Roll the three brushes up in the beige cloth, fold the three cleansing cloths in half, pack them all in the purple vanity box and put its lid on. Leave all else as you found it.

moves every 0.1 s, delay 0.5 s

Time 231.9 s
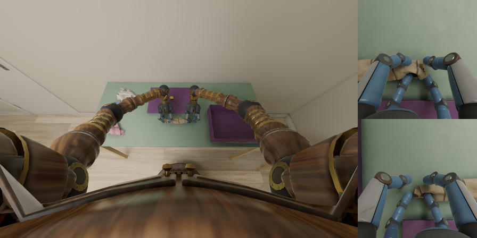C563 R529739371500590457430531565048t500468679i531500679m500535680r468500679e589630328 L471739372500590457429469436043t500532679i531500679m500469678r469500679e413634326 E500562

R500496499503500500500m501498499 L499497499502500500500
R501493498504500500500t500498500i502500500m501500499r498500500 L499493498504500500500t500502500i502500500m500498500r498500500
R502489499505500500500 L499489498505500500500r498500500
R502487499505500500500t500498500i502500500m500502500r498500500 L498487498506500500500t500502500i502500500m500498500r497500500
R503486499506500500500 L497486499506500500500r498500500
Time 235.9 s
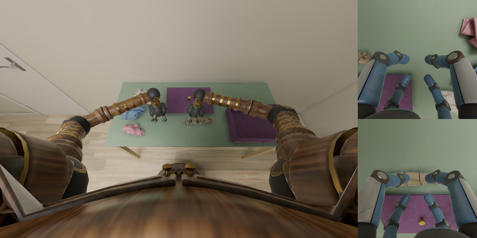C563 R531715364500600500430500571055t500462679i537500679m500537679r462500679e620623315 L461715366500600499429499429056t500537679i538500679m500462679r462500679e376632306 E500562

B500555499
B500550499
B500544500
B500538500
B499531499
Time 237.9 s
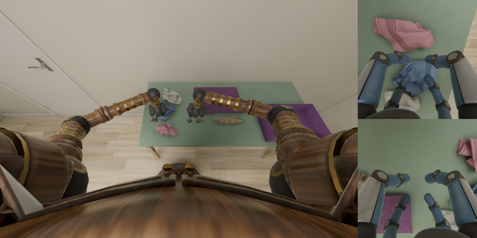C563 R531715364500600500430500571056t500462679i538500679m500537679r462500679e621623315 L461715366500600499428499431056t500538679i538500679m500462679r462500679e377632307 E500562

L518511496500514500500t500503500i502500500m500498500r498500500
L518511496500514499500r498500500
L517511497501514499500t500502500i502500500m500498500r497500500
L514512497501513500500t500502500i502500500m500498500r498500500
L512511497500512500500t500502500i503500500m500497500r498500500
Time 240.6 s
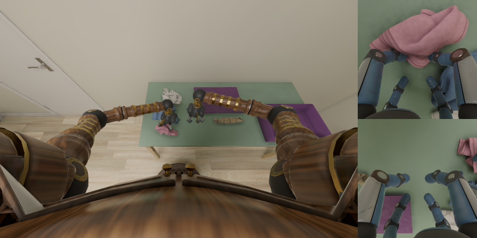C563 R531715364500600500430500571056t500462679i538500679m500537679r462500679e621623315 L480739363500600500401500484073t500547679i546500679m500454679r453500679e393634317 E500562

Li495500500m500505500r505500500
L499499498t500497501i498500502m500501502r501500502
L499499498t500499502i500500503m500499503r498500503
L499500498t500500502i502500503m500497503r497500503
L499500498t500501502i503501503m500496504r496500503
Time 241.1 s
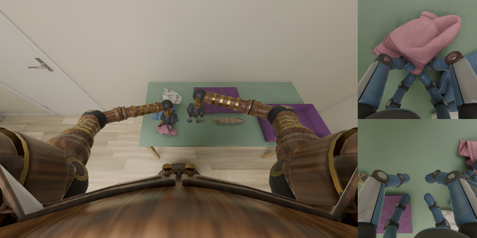C563 R531715364500600500430500571056t500462679i538500679m500537679r462500679e621623315 L480739363500600500401500484023t500525671i518500667m500482667r483500668e393634317 E500562

L499500498t500501502i503501503r496500503
L499499497
L499499497t500498500i499500500m500501500r501500500
L498500498t500494497i494500497m500507497r507500497
L499500498t500492497i491500496m500510496r510500496
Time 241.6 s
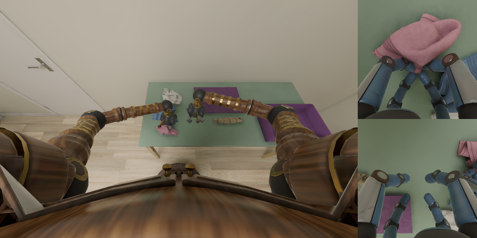C563 R531715364500600500430500571056t500462679i538500679m500537679r462500679e621623315 L479739362500600500401500484021t500523674i518499671m500482671r483500671e392634316 E500562

L499500498t500490495i487501493m500514493r514500493
L499500497t500491495i487501493m500511494r512500493
Lt500491496i486501493m501511494r513500493
L499499498t500491496
L498499498
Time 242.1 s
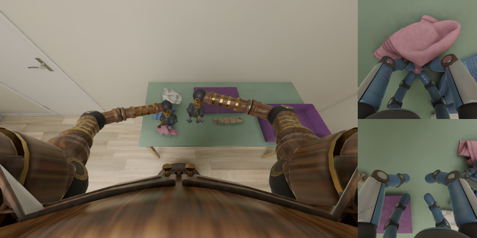C563 R531715364500600500430500571056t500462679i538500679m500537679r462500679e621623315 L479739361500600500401500484018t500521674i517499672m500483672r483500672e391634315 E500562

L498500497t500490495i485502492m501512493r513499492
L498501496r514499492
L498501496i484502491
L498500497t500490495m501513493
Lt500490494r515499491
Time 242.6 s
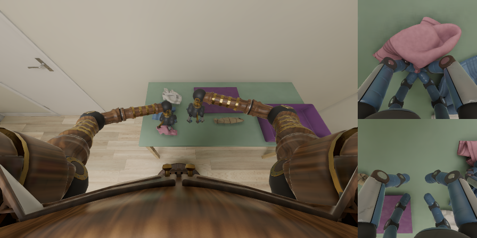C563 R531715364500600500430500571056t500462679i538500679m500537679r462500679e621623315 L478739361500600500401500484010t500517674i515498672m499488671r487501672e391635315 E500562

Lt500489494i483502491
Lm501513492
Lr516499490
hold
Li482502490
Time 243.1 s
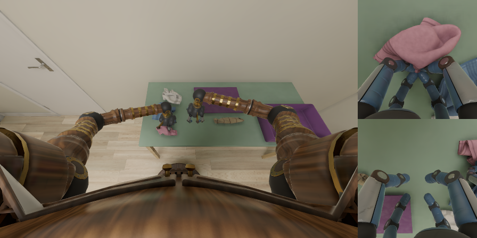C563 R531715364500600500430500571056t500462679i538500679m500537679r462500679e621623315 L477740359500600500401500484008t500516674i515498673m499489671r487501673e390635314 E500562

Lt500488494
Lr517499490
L499498499t500488493m501514491
L499496499i481503489r518499489
L499493500t500488493m501515491
L499491500e498494505
L499488499t500487492
L499486499
L497485500r519499488
L497485500
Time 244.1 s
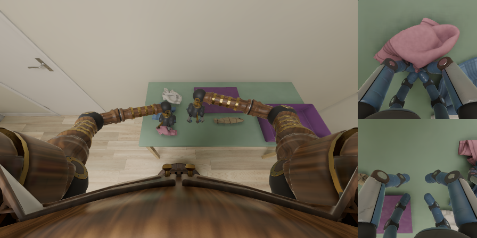C563 R531715364500600500430500571056t500462679i538500679m500537679r462500679e621623315 L477739359500600500401500484007t500516675i514497674m498489672r487501674e390634314 E500562

L498485500
L498484500i481503489
L498483500
L497483500
L497481499
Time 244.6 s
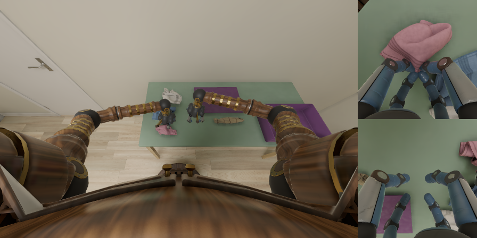C563 R531714364500600500430500571056t500462679i538500679m500537679r462500679e621623315 L476732360500600500401500484006t500516675i514497674m498490672r487501674e387631315 E500562

L497480499
L497478499m502514491
L497477500
L497477500e495488506
L497478500i481503488
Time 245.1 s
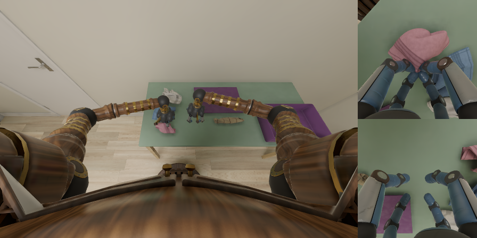C563 R531714364500600500430500571056t500462679i538500679m500537679r462500679e621623315 L475723360500600500401500484005t500516675i514497674m498491672r487501675e384628316 E500562

L496479500
L497480499
L498483499
L498486499i481503489
L498490500
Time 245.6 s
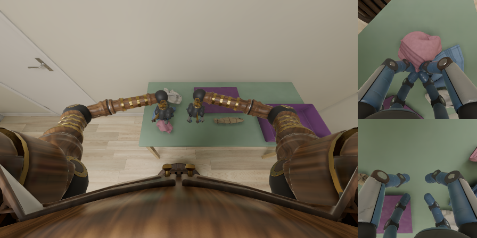C563 R531715364500600500430500571056t500462679i538500679m500537679r462500679e621623315 L474711360500600500401500484003t500515675i513497674m499493671r490502673e380623317 E500562

L499493500
Lt500487492
Li481504488
hold
hold
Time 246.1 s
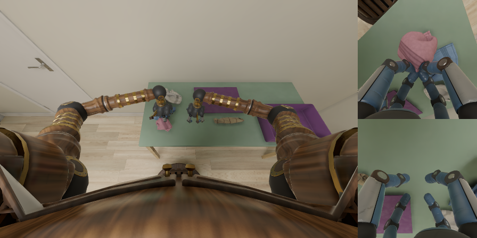C563 R531715364500600500430500571056t500462679i538500679m500537679r462500679e621623315 L472702361500600500401500484003t500515675i513496674m499493671r491504673e377619318 E500562

hold
hold
hold
hold
R500499498501496501500t500499500i501500500m500501500 L500498499
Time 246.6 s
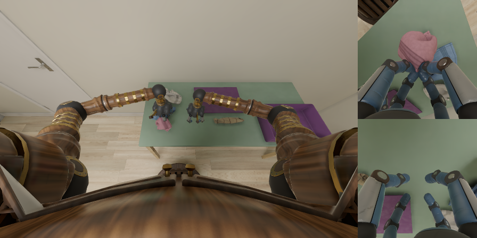C563 R531715364500600500430500571056t500462679i538500679m500537679r462500679e621623315 L472701361500600500401500484003t500515675i513496674m499492671r491504673e377619319 E500562

R501500497501492502500t500498500i502500500m500502500r499500500 L500497499
R501500496501489503500 L500496498
R500501495501488503500m500502500r498500500 L500494498
R500501494502486503500i501500500 L500493498
R500501493502485504500t500499500i501500500 L500492498
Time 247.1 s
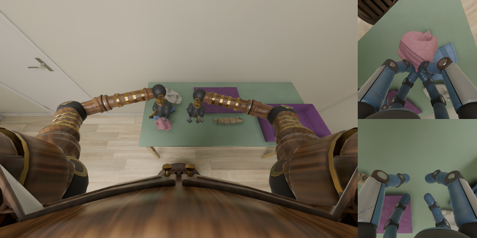C563 R531715364500600500429500571056t500462679i538500679m500537679r462500679e621623315 L472701361500600500401500484003t500515675i513496674m499492671r491504673e377619319 E500562

R501501492501485504500i501500500m500501500 L500491498
R501501492501484504500t500498500i502500500m500502500r499500500 L500490498
R500501492502483505500e509491498 L500490498
R500501491502483505500r498500500 L500490498
R500501492502483505500i501500500 L500490498
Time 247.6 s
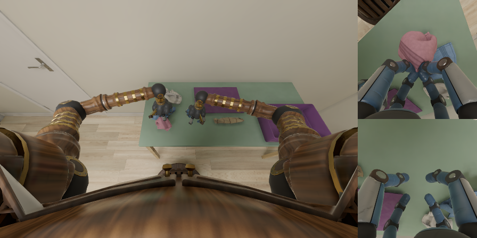C563 R531715362494600502415494553060t500461679i540500679m500540679r460500679e624621314 L472699360500600500401500484003t500515675i513496674m499492671r491504673e377618319 E500562

R500502492502483504500t500499500i501500500m500501500r498500500 L499490498
R499502493502484504500i501500500 L499490498
R499502493502484504500 L500491498
R499501493503485505500 L500491498
R498501493504486506500t500499500i501500500m500501500r499500500 L500491498e500494505
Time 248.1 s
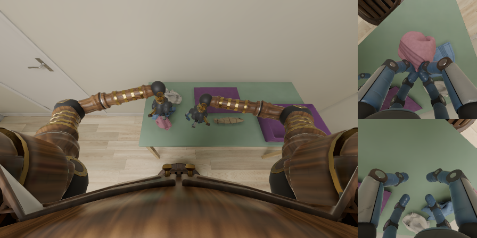C563 R531716358486599502404486523064t500459679i541500679m500542679r459500679e630618312 L472694360500600500401500484003t500515675i513496674m499492671r490504673e376616319 E500562

R498502492505485506500 L500491498
R498502492506484507500i501500500 L500490498
R498503492506484507500 L500490498
R498503493506485507500t500499500i501500500m500501500r499500500 L500490498
R498503493506485506500i501500500 L500490498
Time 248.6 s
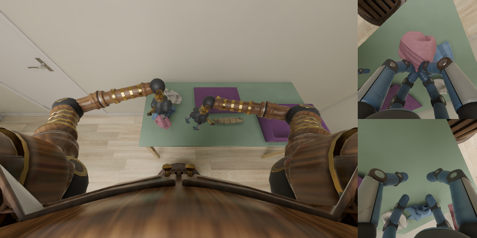C563 R530718355477597501403477493065t500458679i542500679m500542679r457500679e634614310 L472689359500600500401500484003t500515675i513496674m499492671r491504673e375615320 E500562

R498502493506485506500e504492500 L500490498
R498502493505485506500 L500491498
R498502495505486506500t500499500i501500500m500501500r499500500 L499492498
R498502495505487506500 L499493498
R498501495505488506500i501500500 L499494498
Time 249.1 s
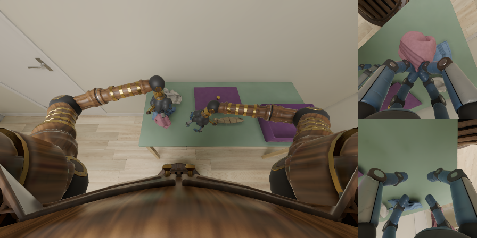C563 R529719352465593503413468462068t500456679i544500679m500544679r456500679e638613306 L472683359500600500401500484003t500515675i513496674m499492671r490504673e375612321 E500562

R499501496504490505500 L500495498
R499501497503492503500
R499500499502495502500 L500498499
hold
R500499499
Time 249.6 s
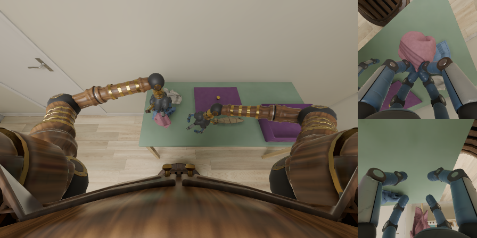C563 R527721349454589501431465437070t500455679i545500679m500545679r455500679e641609305 L472680358500600500401500484003t500515675i513496674m499492671r490504673e374610322 E500562

hold
hold
hold
hold
hold
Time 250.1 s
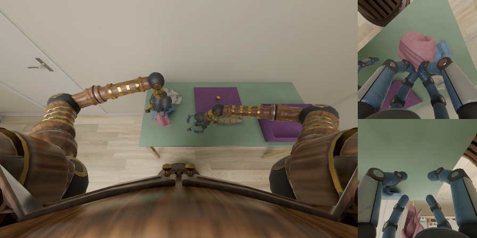C563 R527721348450587500439465429070t500455679i545500679m500545679r455500679e641608306 L472679358500600500401500484003t500515675i513496674m499492671r490504673e374610322 E500562

hold
R499499499498502502500
R498498499496504504500t500502499i499500499m500498499r501500499 L499498499
R497496499494506505500t500501500i498500500m500499500r502500500 L499497499
R496495498494506505500t500502500i498500500m500498500r502500500 L500497499
R496495498493507506500t500503499i496500499m500495499r504500499 L500496499
R495494498492508507500t500502500i498500500m500498500r502500500 L500495499
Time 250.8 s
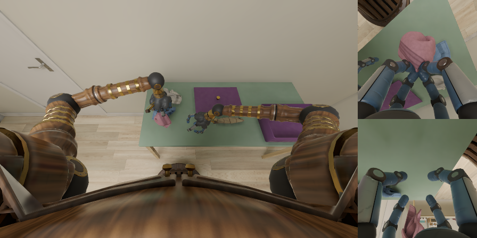C563 R527721348450587500439465429070t500455679i545500679m500545679r455500679e641608305 L472679358500600500401500484003t500515675i513496674m499492671r490504673e374610322 E500562

R493493498492508507500t500503499i496500499m500496499r504500499 L499495499
R492492498492508507500t500506499i492500498m500492498r508500498 L499495498
R491492498492508508500t500501500i499500500m500498500r501500500 L499494498
R491492498491509508500t500504499i494500498m500494498r506500498e499514487 L500494499
R491492497491509508500t500499501i502500501m500503501r498500501e499515487 L500494499
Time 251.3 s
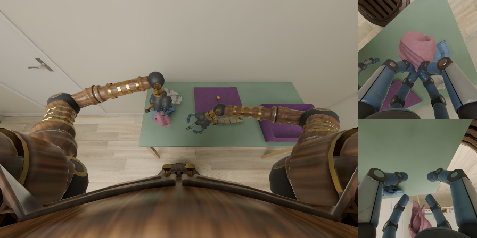C563 R525719348442581497436452440066t500457679i543500679m500542679r457500679e643610302 L472678358500600500401500484003t500515675i513496674m499492671r490504673e374609322 E500562

R490491497491509509500t500502500i498500500m500498500r502500500e498517485 L499493499
R490491497490510509500t500499501i502500502m500502502r498500502 L499493499
R490492498490510509500t500502499i497500499m500497499r503500499 L500493499
R490493498491509508500t500500501i500500501m500501501r500500501 L500494498
R491494497491509508500t500502499i497500499m500496499r503500499 L500494498
